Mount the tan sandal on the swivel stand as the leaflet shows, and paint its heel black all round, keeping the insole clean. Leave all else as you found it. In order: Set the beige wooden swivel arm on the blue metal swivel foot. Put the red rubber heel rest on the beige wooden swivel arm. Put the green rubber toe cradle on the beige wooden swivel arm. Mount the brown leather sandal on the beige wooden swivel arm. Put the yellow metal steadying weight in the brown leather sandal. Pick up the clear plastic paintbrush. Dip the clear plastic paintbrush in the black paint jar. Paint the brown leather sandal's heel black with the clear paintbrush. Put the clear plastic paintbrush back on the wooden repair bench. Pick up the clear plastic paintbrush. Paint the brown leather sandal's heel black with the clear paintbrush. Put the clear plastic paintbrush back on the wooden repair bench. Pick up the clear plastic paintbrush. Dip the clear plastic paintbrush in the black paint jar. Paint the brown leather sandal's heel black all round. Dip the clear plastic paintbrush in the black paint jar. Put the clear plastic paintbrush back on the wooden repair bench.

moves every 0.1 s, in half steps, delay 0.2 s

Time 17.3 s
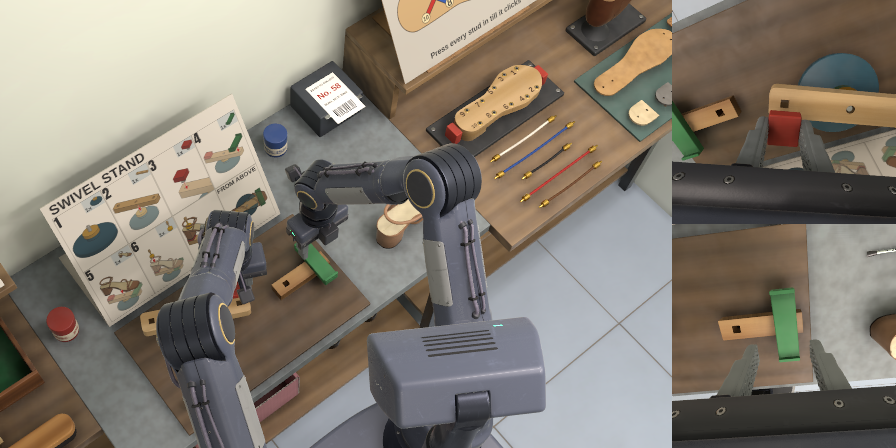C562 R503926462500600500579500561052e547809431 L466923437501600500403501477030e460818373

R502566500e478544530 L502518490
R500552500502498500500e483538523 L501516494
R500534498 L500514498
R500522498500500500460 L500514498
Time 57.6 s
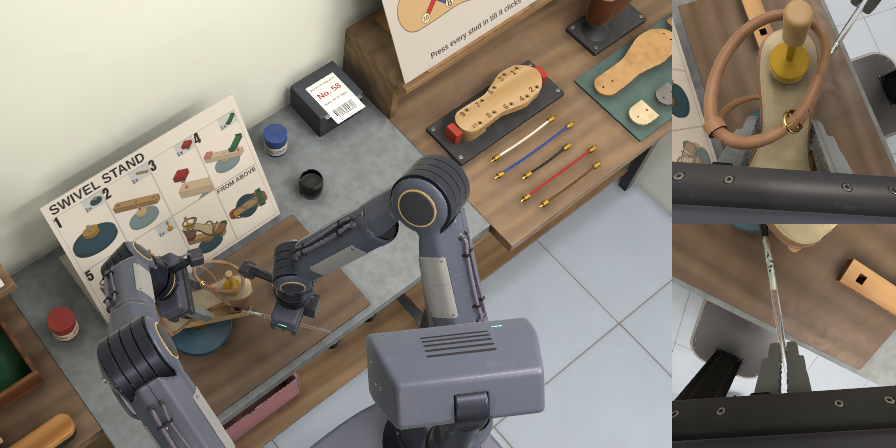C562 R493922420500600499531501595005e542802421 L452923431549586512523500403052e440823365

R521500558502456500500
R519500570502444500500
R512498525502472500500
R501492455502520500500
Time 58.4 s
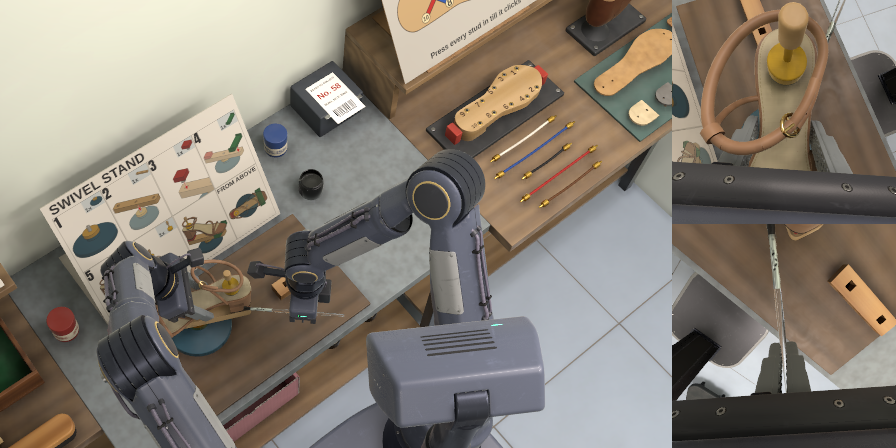C562 R498921425501600500510499599004e547802423 L452923430549586512522500403052e440823365

R505500546500468502500
R504498554502462500500
R499500559502456500500e519526532
R493500564502452500500
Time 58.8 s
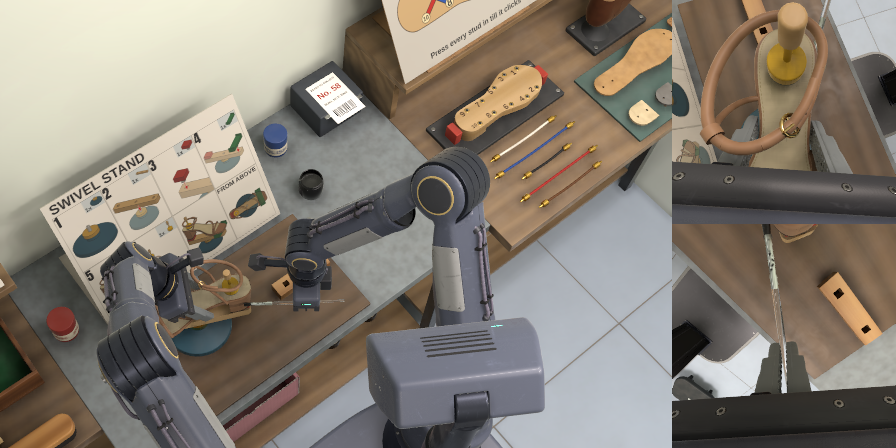C562 R498922432500600499494501600005e550804426 L452923431549587512524500403052e440823365

R488500567502448502500
R480500568502446502500
R469500565502444502500
R461500564502442502500
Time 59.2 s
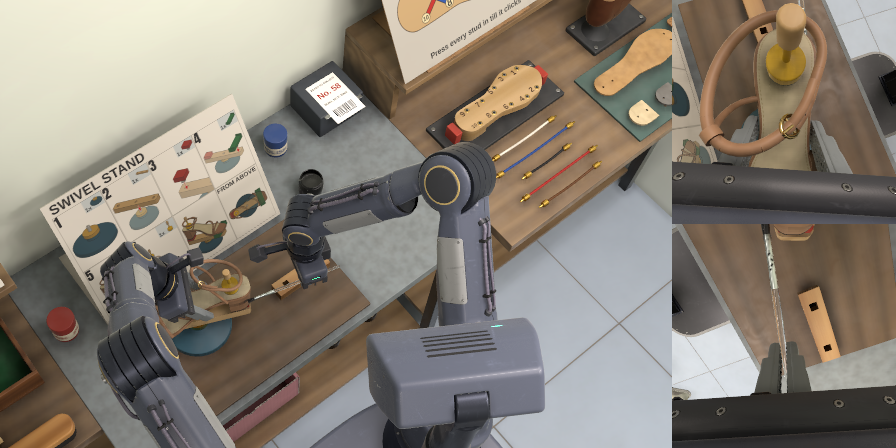C562 R497922444501600499459501591005e553810433 L452923431549587512524500403052e440823365

R452498560502440502500
R442498555500438502500
R432500549502436502500
R423500542503432504500
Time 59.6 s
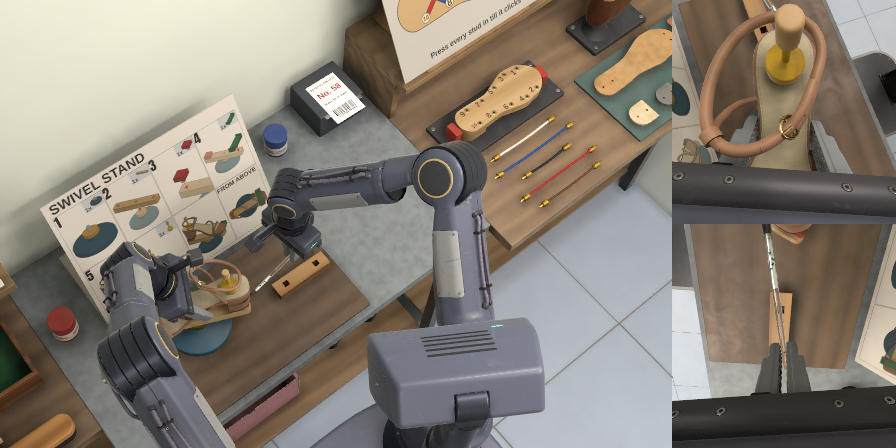C562 R491922456501600500427501568005e551819439 L451923431548587512524501403052e440823365

R454498531501456504500
R502498530500492502500
R533498529494536487500
R539500533485568466500
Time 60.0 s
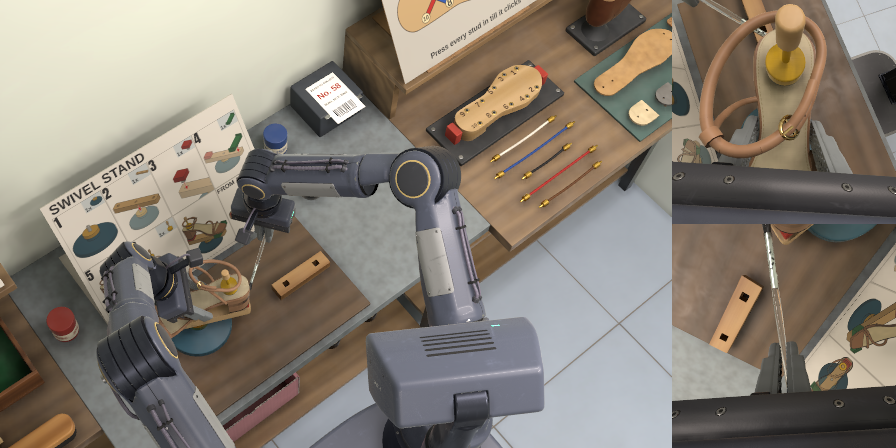C562 R478922467501600500403501524005e544829444 L451923431548587512523500403052e440823365

R513500522480568461500
R483498507481544470500
R463498497483528478500
R459498498485524480500
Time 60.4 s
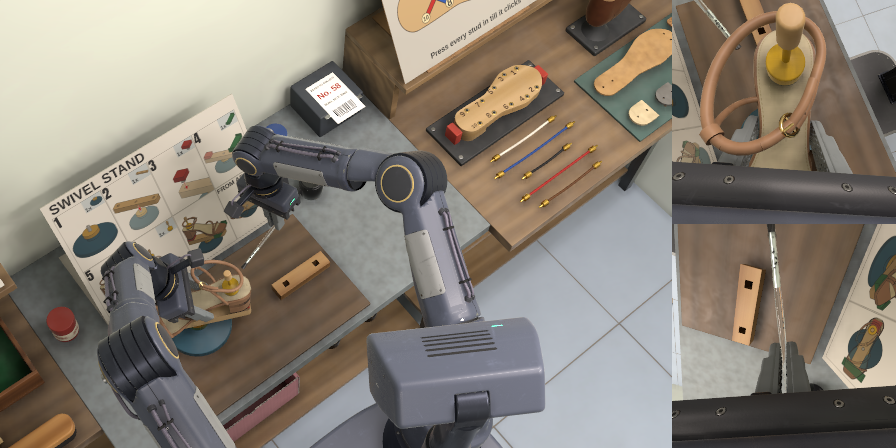C562 R483922473516598488420520557004e537835445 L452923431549587512522500403052e440823365

R465500497487520484500
R481500495493512491500
R493498495495506497500
hold
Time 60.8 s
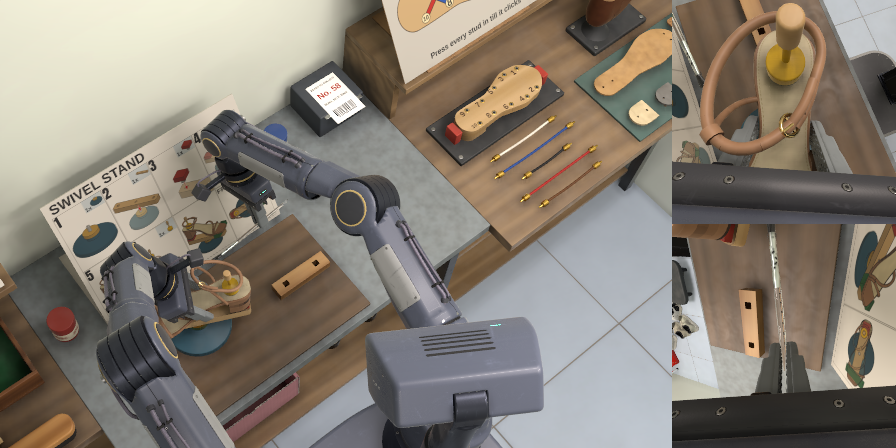C562 R475922473527592473436538567004e520851442 L452923431549586512522500403052e440823365

R502500498500500500500
R502500498
hold
R503496493502498502500
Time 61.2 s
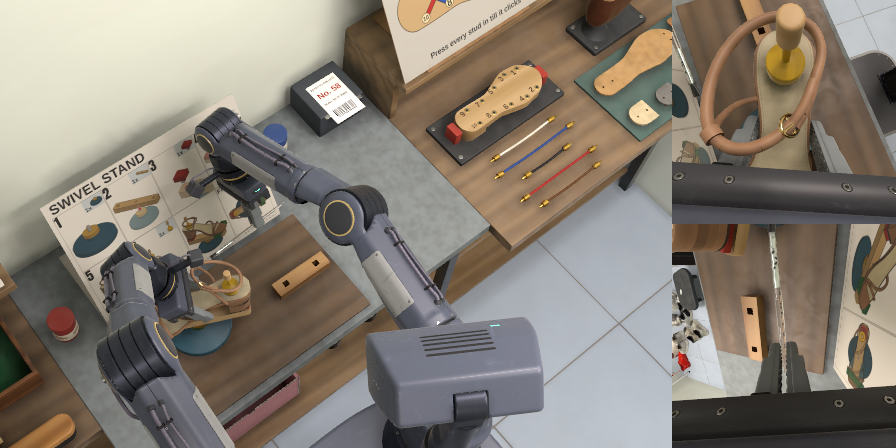C562 R474922473527591470438541568004e517854441 L452923431549587512522500403052e440822365

R506494485509498509500
R509490478516498514500
R510488474519498517500
R508488474517498518500e558438508
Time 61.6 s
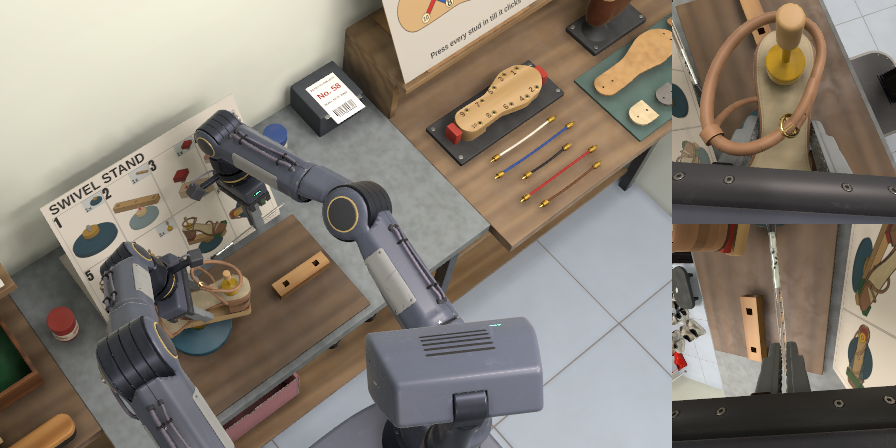C562 R474922472526593473437537568004e521849442 L452923431549586512522500403052e440823365

R508488474517498518500
R508490474517498518500
R508492473519498521500
R510496470522496523500
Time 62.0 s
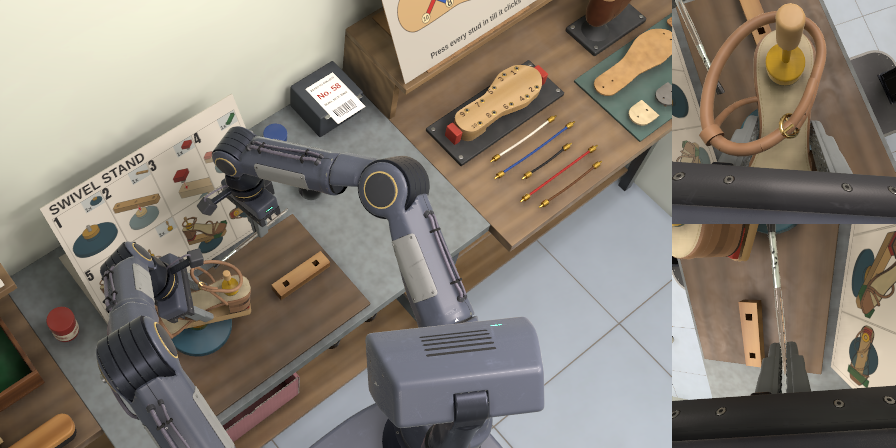C562 R476920467514598487432519571004e534834443 L452923431549587512522500403052e440822365

R520498469514496514500
R526498472505498505500
R524498484
R519500493
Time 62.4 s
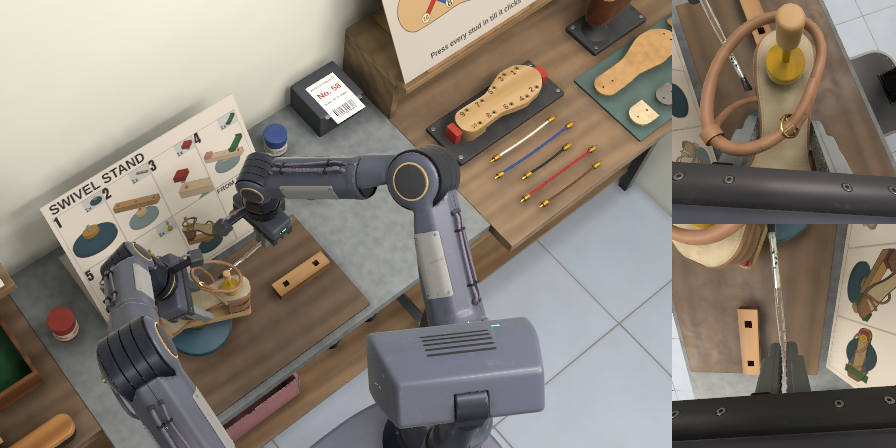C562 R478919461501600500429500571004e543822440 L452923430549587512522501403052e440822365

R518500497
R520500501
R520500501
R522500499500498498500
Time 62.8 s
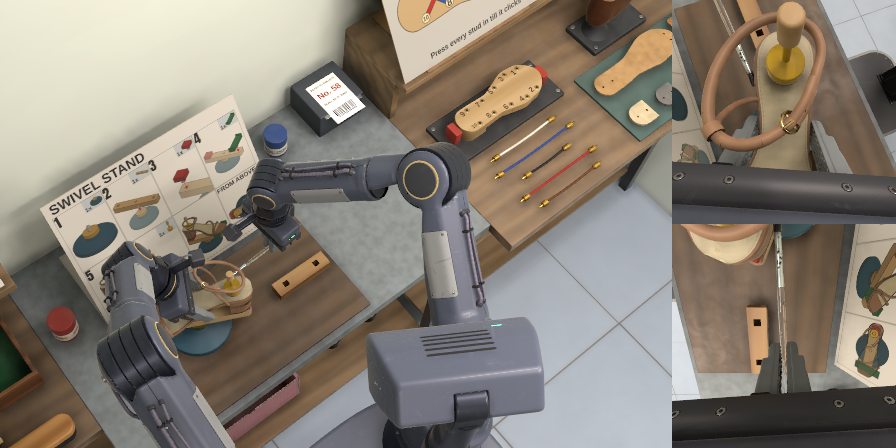C562 R482919459499600501431499572005e547820439 L452923430549586511521500402052e440822365

R530502487500508498500
R541502474498524498500
R549500450498548498500
R548500442498558498500
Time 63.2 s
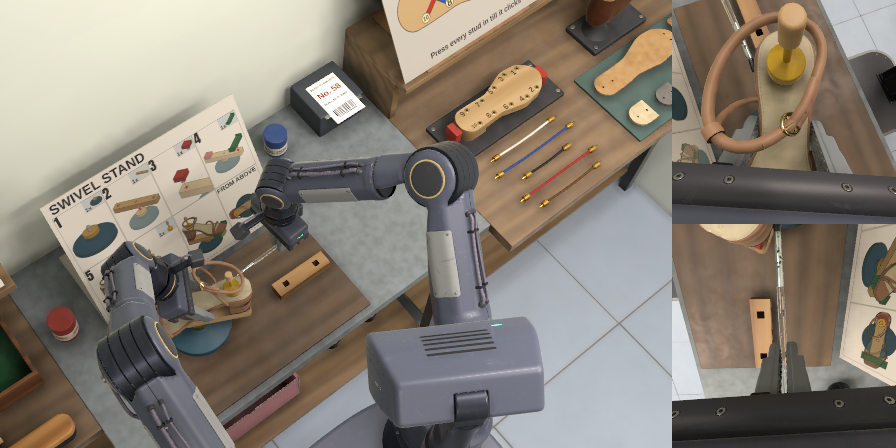C562 R486920460499600501434499575005e549818439 L452923430549586511521500402052e440823365

R513496490498520498500
R478492542498474498500
R479494534498468498500
R504498489500490498500
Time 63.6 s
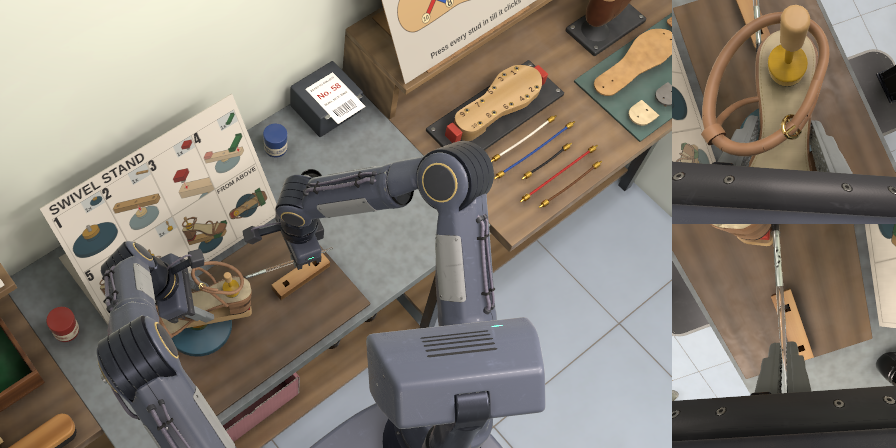C562 R493919453500600501458499591005e552812435 L452923430549586511522500402051e440823365

R519498463502512500500
R524498460500526500500
R525500454498536500500
R528500445498542498500
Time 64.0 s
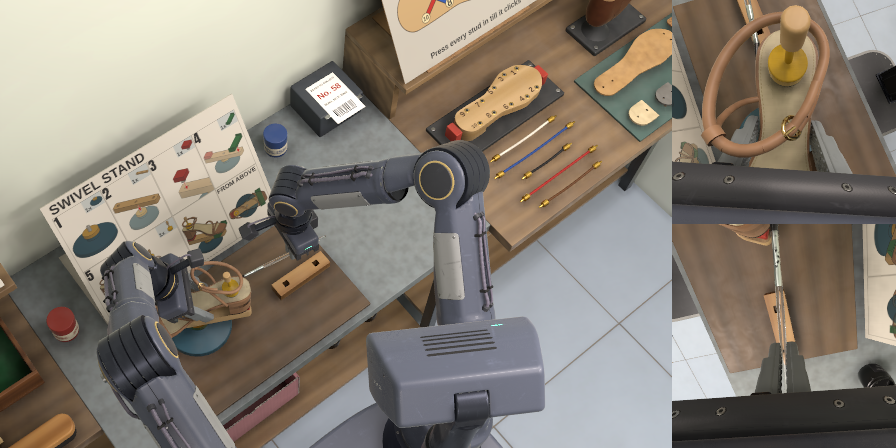C562 R492919455500600501451499587005e552813435 L452923430549586511521500402051e440823365

R525500438500548498500
R520498434500550498500
R516500429498552500500e494478475
R509500426498552500500e488480475
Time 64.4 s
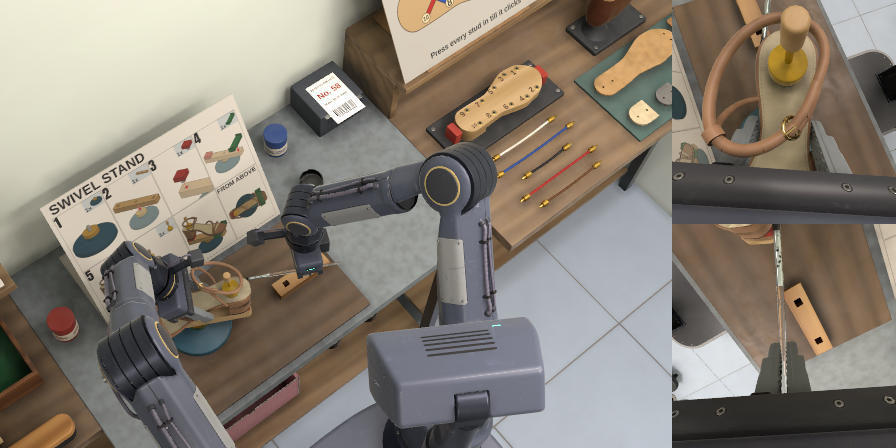C562 R497919445500600501481499598005e553807430 L452923430549586510521500402051e440823365

R500500421498558500500e477480471
R490500419498560498500e467482469
R480500420498560500500
R472500419498562500500
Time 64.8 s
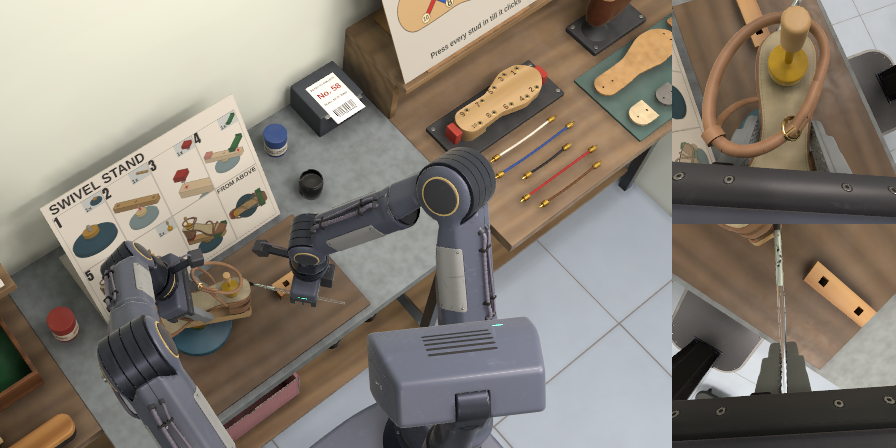C562 R499919431500600501523499597005e550802423 L452923430549587510521500402051e440823365

R456500420498566502500
R455500428500562500500
R485498452
R518496475498498502500
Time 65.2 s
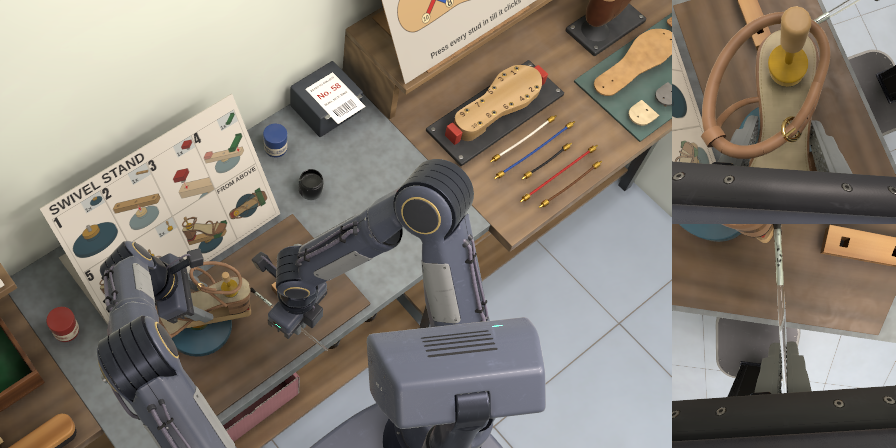C562 R493920416501600500566499575005e541799415 L452923430549587511522500402051e440823365

R518498487498464502500
R495498493500442502500
R477498520500432500500
R475496552500436500500
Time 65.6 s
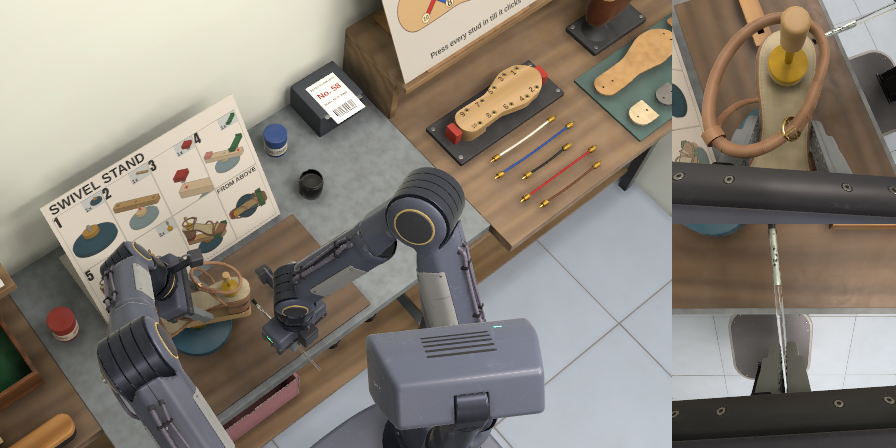C562 R493919409500600500569500572004e539797412 L452923430549587511522500403051e440823365

R491496560500460500500
R509498545
R514498524
R512500512
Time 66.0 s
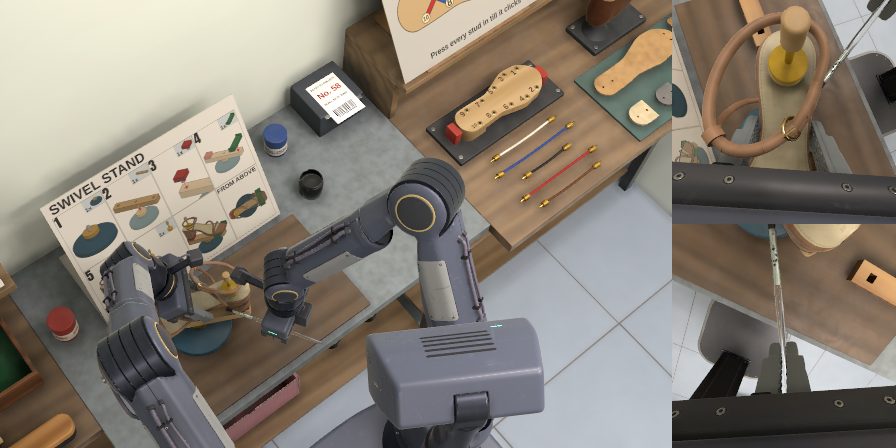C562 R489919417501600499533500594004e541801419 L452923430549586511522500403051e440823365

R511500506
R515500504
R517500504
R519500505
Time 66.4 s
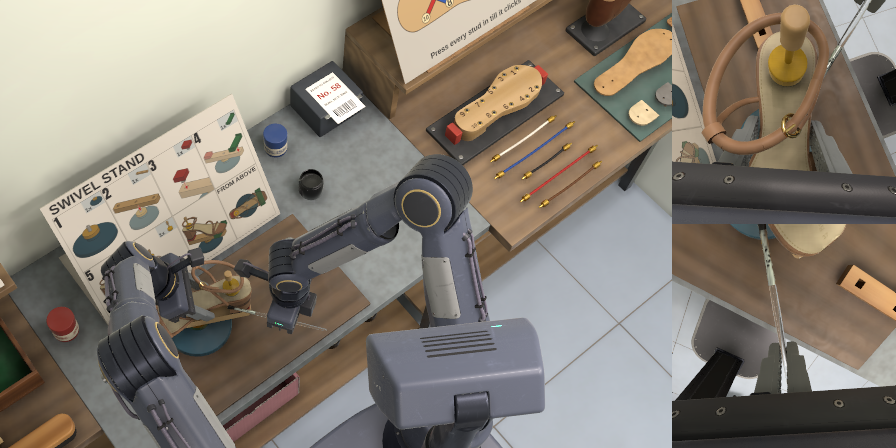C562 R491919420500600499530501595005e543801420 L452923431549586512523500403051e440823365

R517500506
R518500509502502500500
R520500523502488500500
R523500543502472500500
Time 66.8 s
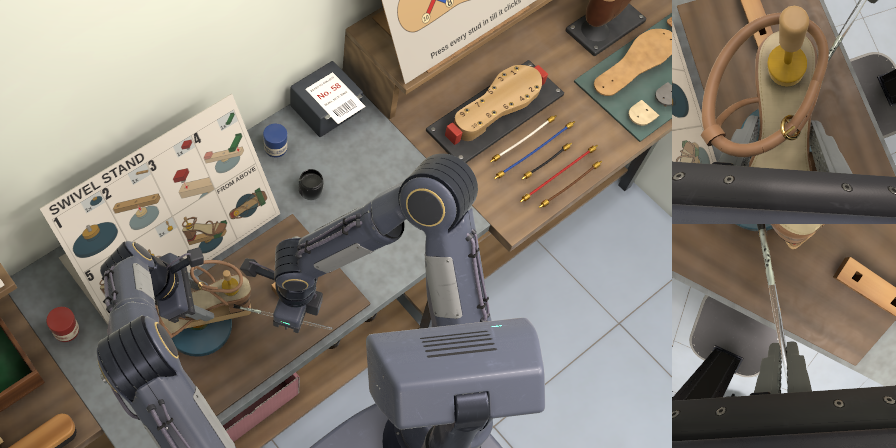C562 R494919421500600499530500595005e545801420 L452923431549586512523500403051e440823365

R522500565502452500500
R516498566502448500500
R507496505502486500500
R502492443502528500500
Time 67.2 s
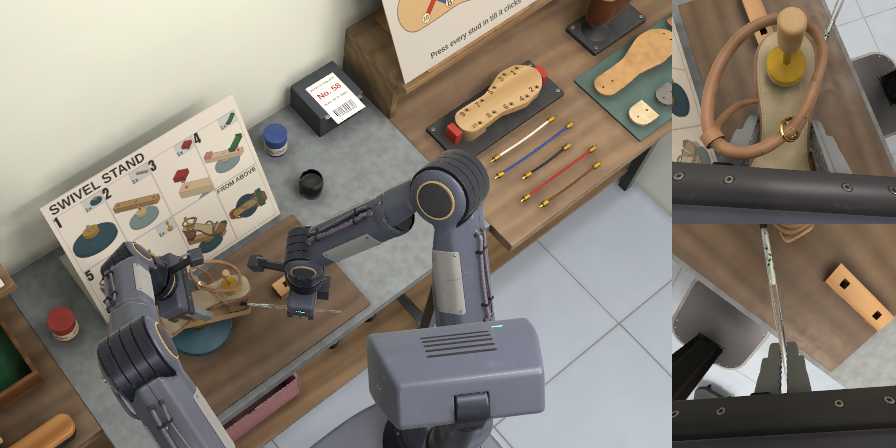C562 R498920429501600500507500600005e550802424 L452923431549586512524500403051e440823365

R495492456502532502500
R499496508500510500500
R504500540498488500500e514518524
R505500546500476500500e518518528
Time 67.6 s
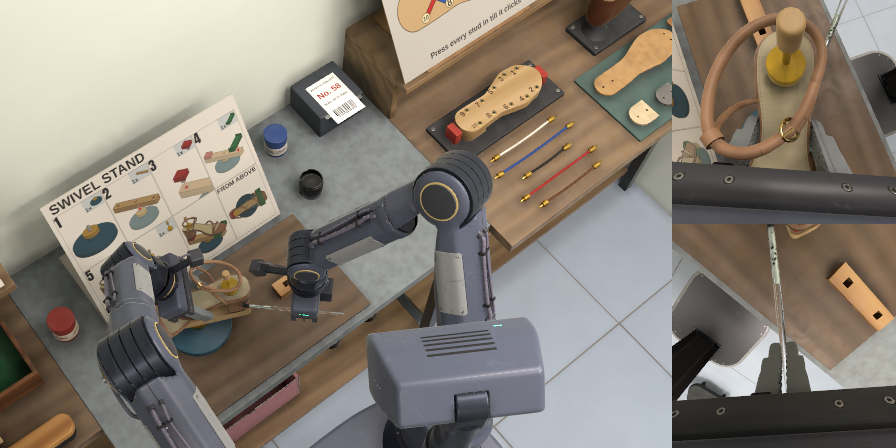C562 R498918425500600501510499600004e550801422 L452923430549586512522501403051e440823365

R503500550502466500500
R502500556502458500500
R497500563502454500500
R490500568502450502500
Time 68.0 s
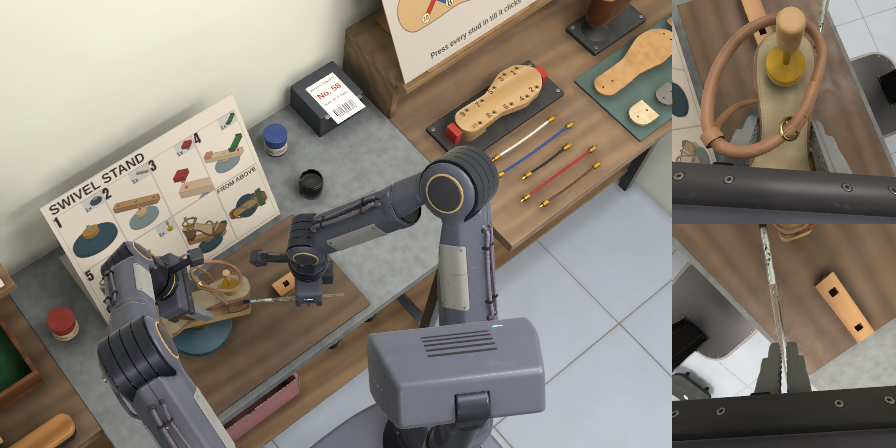C562 R499919434501600500491500600005e553804427 L452923431549586512524500403051e440822365

R482500569502448502500
R474500569500446500500
R464498568502444502500
R457500565502442502500
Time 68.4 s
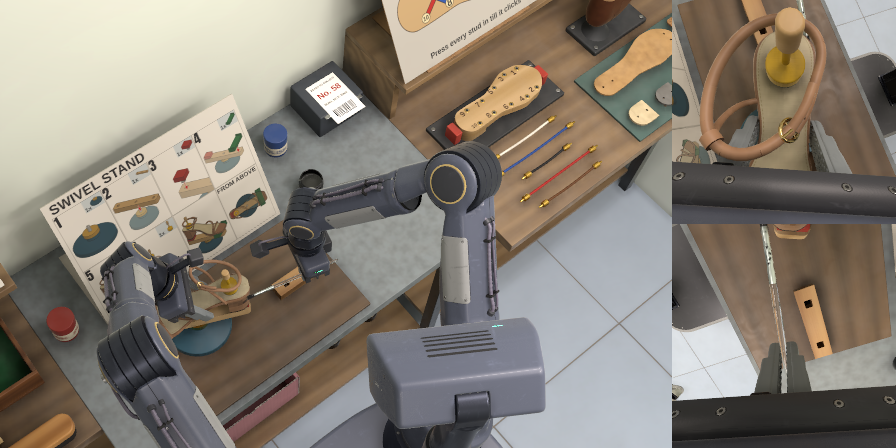C562 R497919446501600500455500589005e555810433 L452923431549587512524500403051e440822365

R448500560502438502500
R435500554500436502500
R424498546501434504500
R425498538501438504500
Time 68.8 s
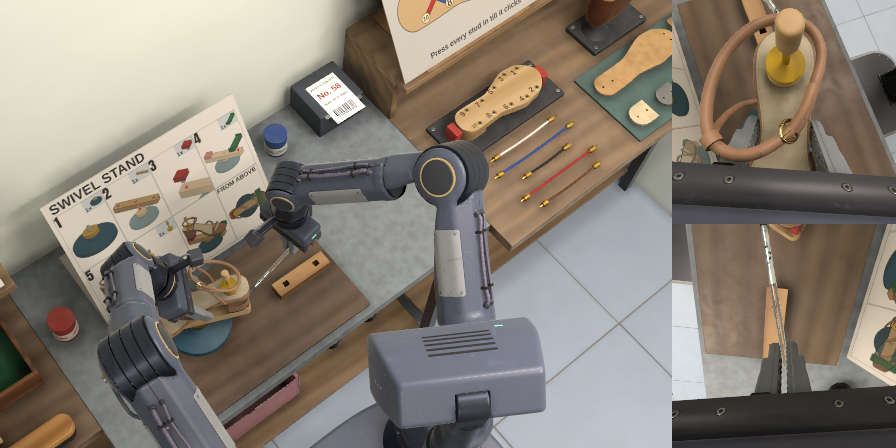C562 R489919460501600500420501560005e552819440 L452923431548587512523500403051e440822365

R468498531
R514500528500504498500
R539504531491546481500
R537510531482570462500
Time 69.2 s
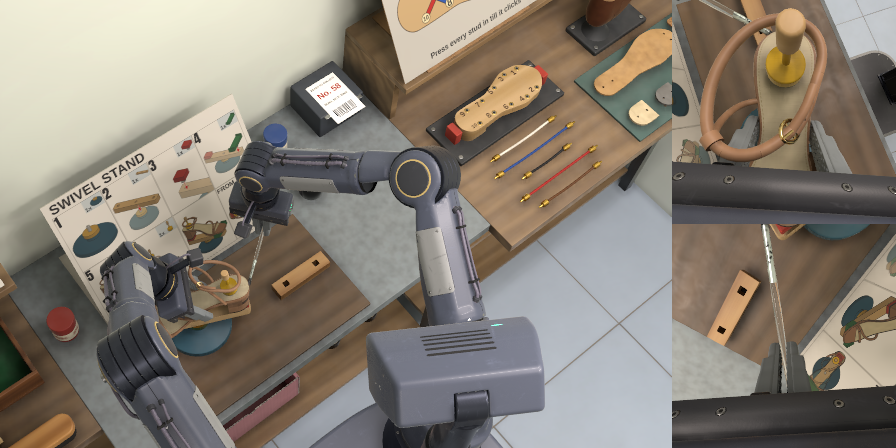C562 R477920469501600500403501523005e544828444 L452923431549587512523500403051e440822365

R505510518480562463500
R476506502484538472500
R465504495485524480500
R463504495485522482500
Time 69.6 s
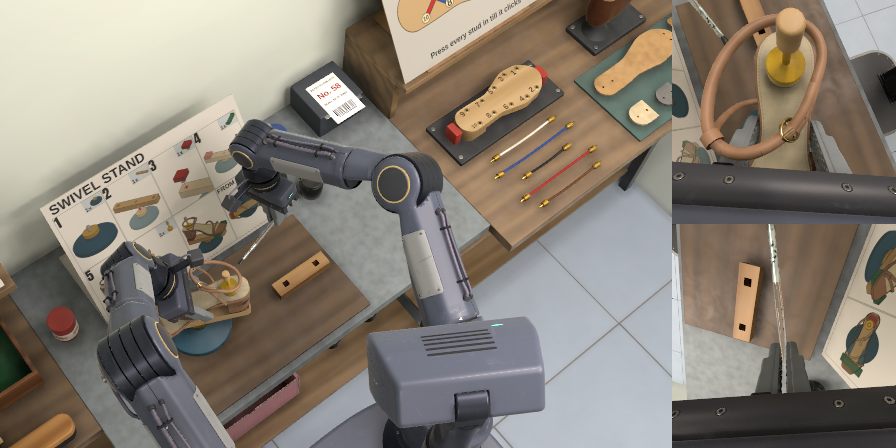C562 R482921475518598487421522557004e536836445 L452923431549587511522500403051e440822365

R469504495488520486500
R483502492493512491500
R495500495
hold
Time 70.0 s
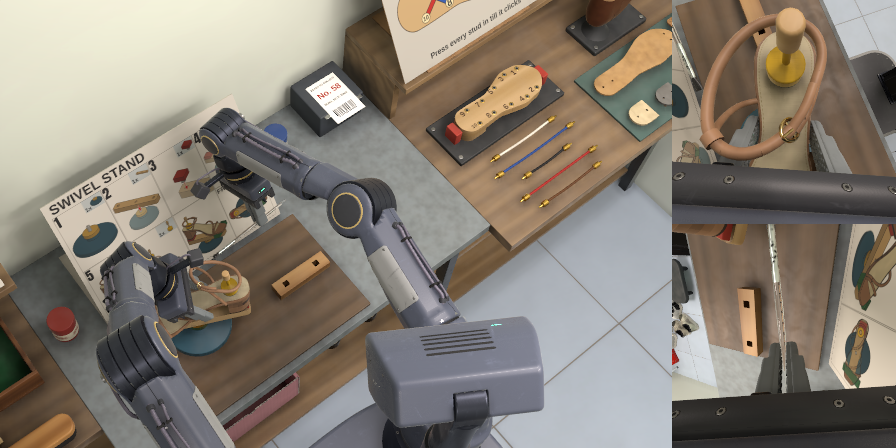C562 R475922474527592473435538566004e519853441 L452923431549586511522500403051e440822365

R502498498
hold
hold
R515494520510494497500
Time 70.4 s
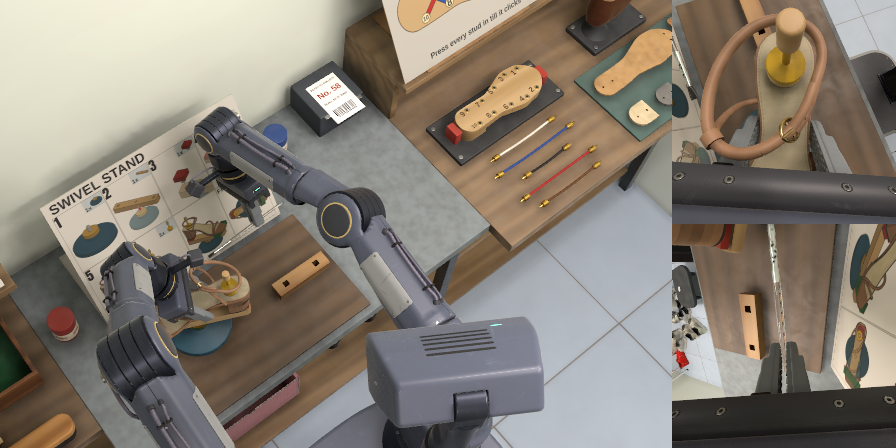C562 R474922474528591471438540567004e516856440 L452923430549587512522500403051e440822365

R529488546521488493500
R545478574535482491500
R558472592547478489500
R566468601553474486500e537438507
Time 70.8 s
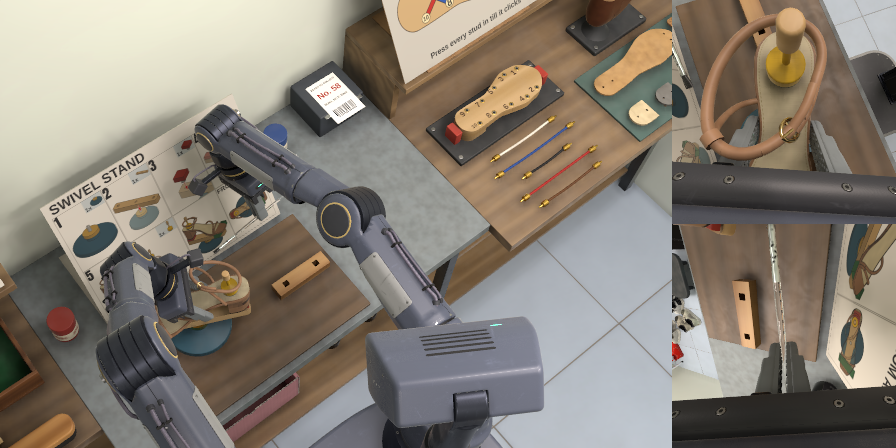C562 R477921479531592478436537567004e517854440 L452923430549586512522500403051e440822365

R563468598553474486500
R563468594554474486500
R562468590554474484500
R561472582554472484500
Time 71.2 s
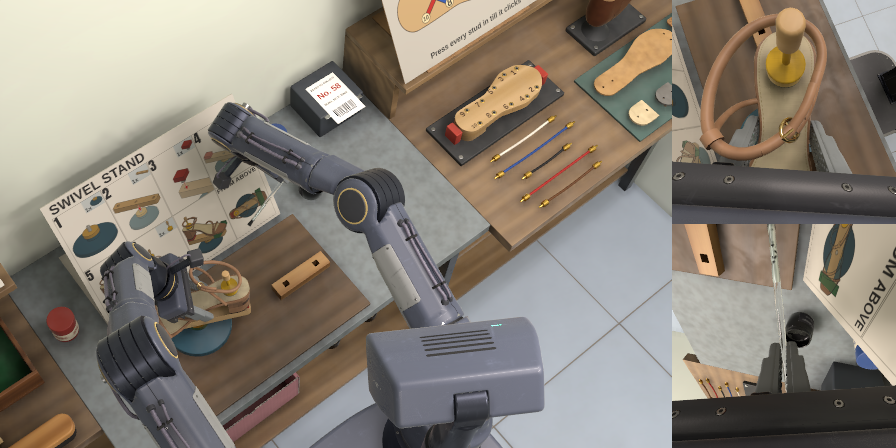C562 R489916499541590517427521565004e524841441 L452923430549587512522500403051e440822365

R560476578556472485500
R559482572553474486500e513476494
R547494560545478487500
R528516540529484492500
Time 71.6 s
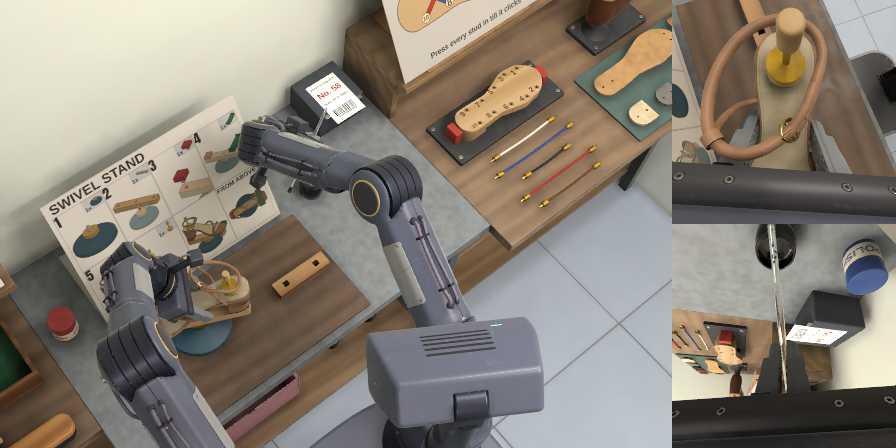C562 R502910518543569558416505555004e529830439 L452923430549587511522500403051e440822365

R505536518514492496500
R493548493506498499500
R489548477
R490538473
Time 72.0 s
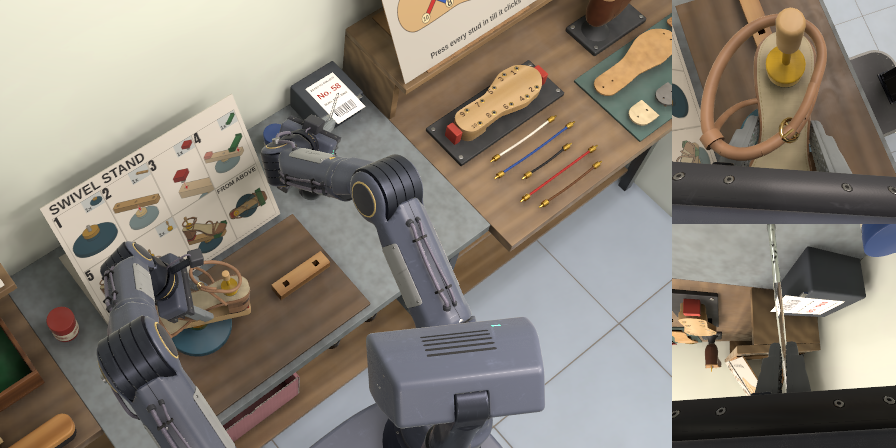C562 R508913527539552576411500545004e528832439 L452923430549587511522500403051e440822365

R493528481
R497512490
hold
hold
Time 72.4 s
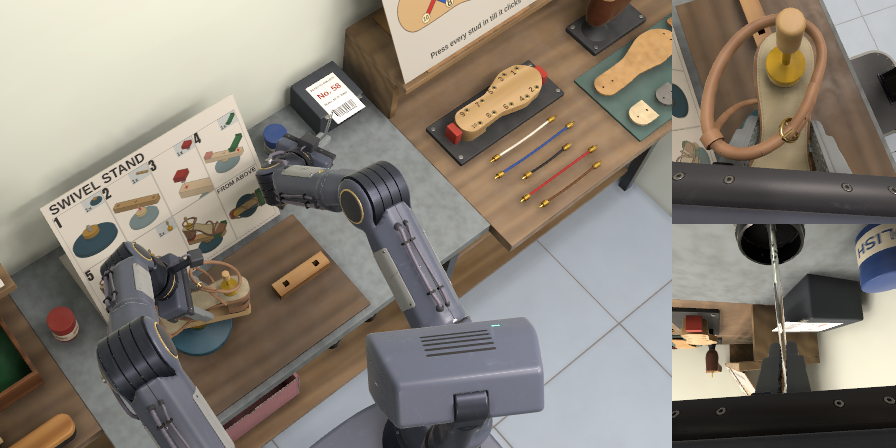C562 R506922523538551577411500545004e524836439 L452923430549587511522500403051e440822365

R502498498
hold
hold
R502492502
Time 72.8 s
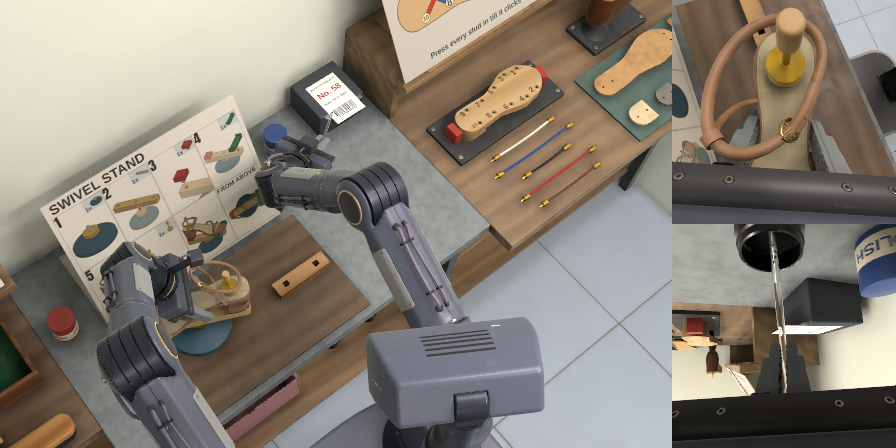C562 R506922523539551577411500545004e524837439 L452923430549587511522500403051e440822365

R505482507
R510468515
R513456520
R513450516
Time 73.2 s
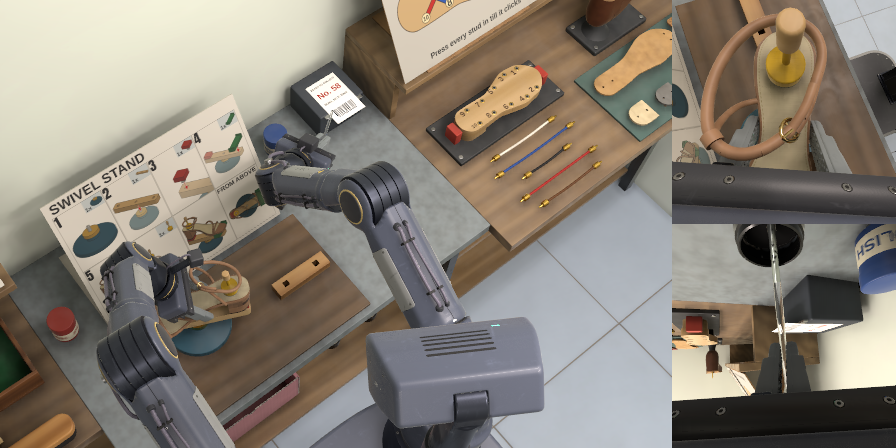C562 R507921524539551577411500545004e525836439 L452923430549587511522500403051e440822365

R507454503496502501500
R493464481486506504500
R478476459477512508500
R461496445465518509500
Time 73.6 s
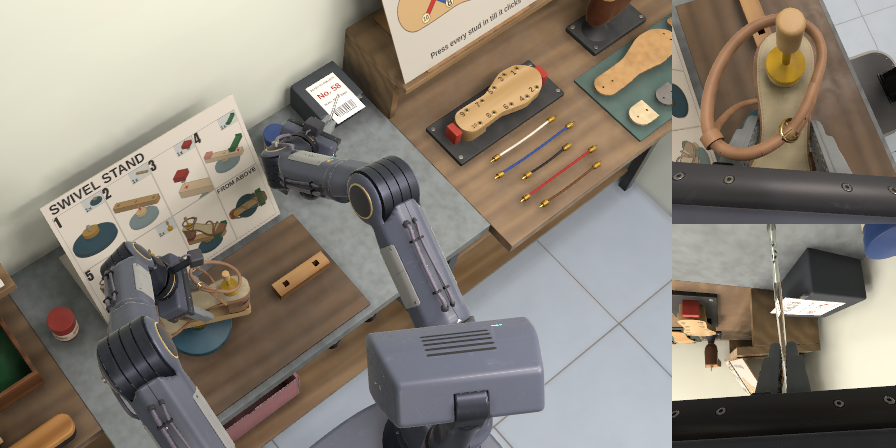C562 R509912527539552576411500545004e528831439 L452923430549587511522500403051e440822365

R452508438457522512500
R449518431453524513500
R446522425451524513500
R443526416449524514500
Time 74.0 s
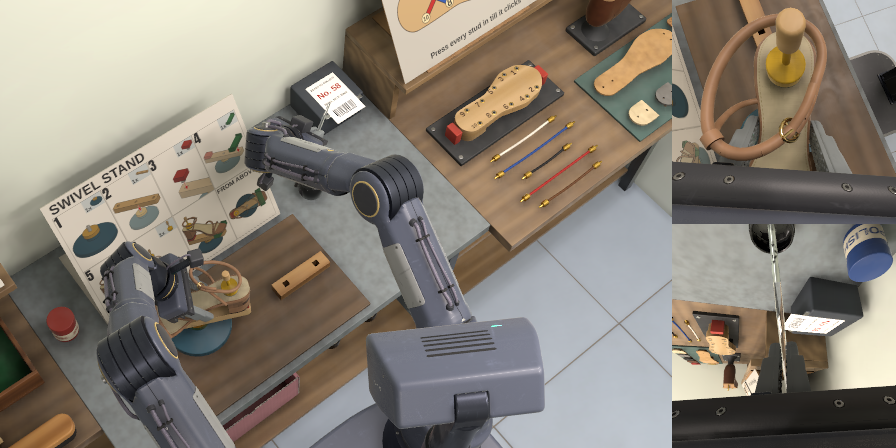C562 R502910517542570557417506555004e529830439 L452923430549586511522500403051e440823365

R444526411449526514500
R446526409451526513500
R443528403452526515500
R445526401452524515500
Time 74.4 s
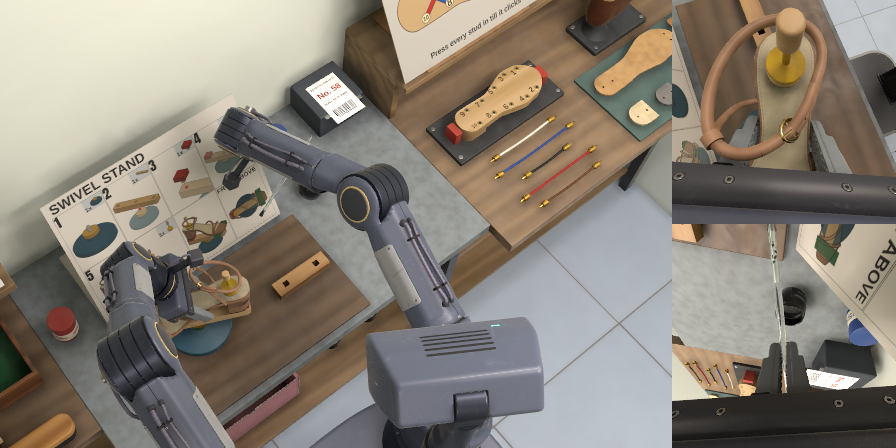C562 R491915502542587525425518564004e523840440 L452923430549586511522500403051e440822365

R447524405455522513500
R460518423465518509500
R476512451479510505500
R491504477
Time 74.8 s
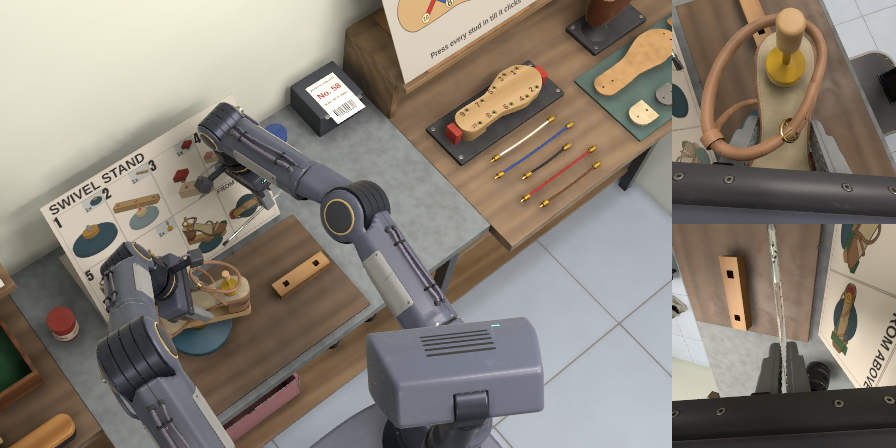C562 R477921480532593482435535567004e517853440 L452923430549587511522500403051e440822365

R498502488496502501500
hold
hold
hold
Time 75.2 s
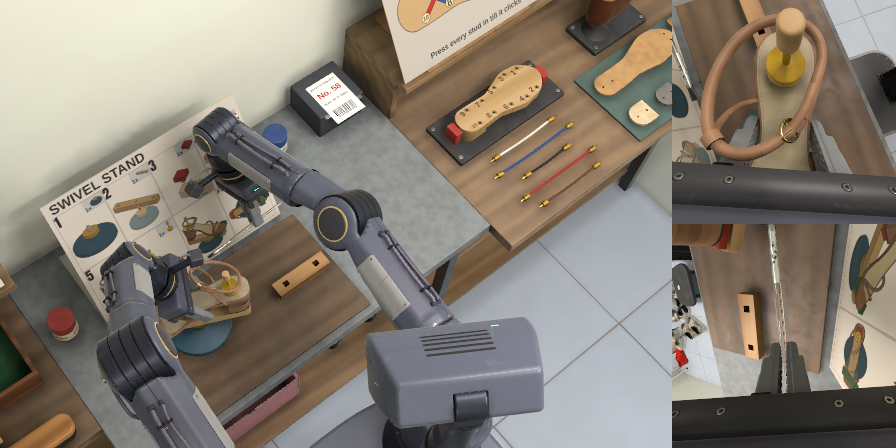C562 R474923474528591471437541566004e515857439 L452923430549587511522500403051e440822365

hold
hold
hold
hold
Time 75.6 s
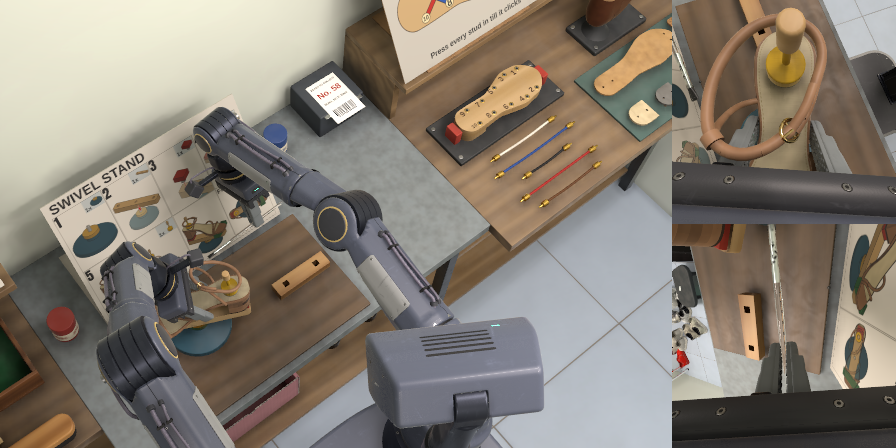C562 R474923474528591470437541566004e515857439 L452923430549586511522500403051e440822365

hold
hold
hold
R505502491507500507500e533466517
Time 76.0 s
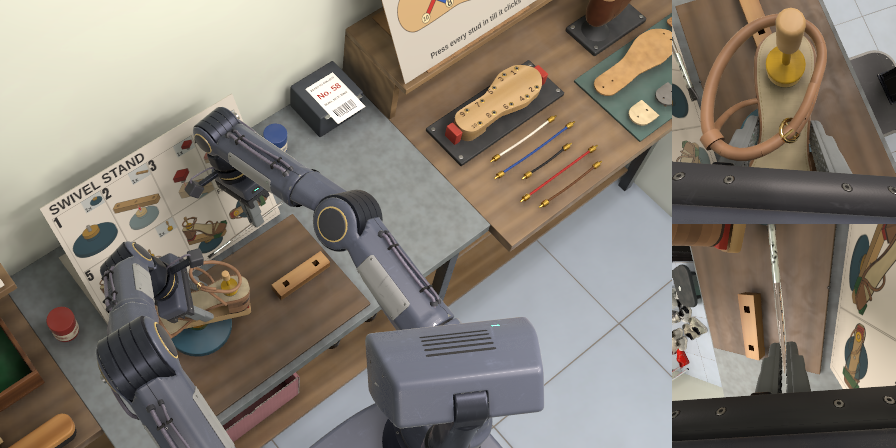C562 R474923474528591471437541566004e515857439 L452923430549586511522500403051e440822365

R507504481514500512500e562430525
R512502472517498516500
R510504472517498516500
R510506472515498516500
